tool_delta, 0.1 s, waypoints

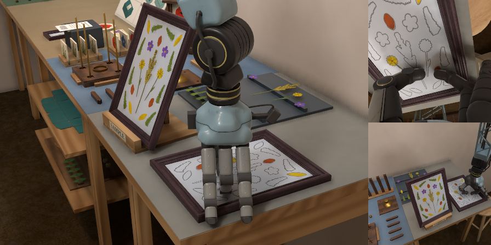R 53 549 865, 0 100 4, 1 4 -100, 17, tips 0 -21 158, 30 121 160, 0 19 160, -30 121 161. Camera 560, -2 44 90, 100 4 0

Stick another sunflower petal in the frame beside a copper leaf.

R500500504499500500501t500499500i500503497m500500500r500504496
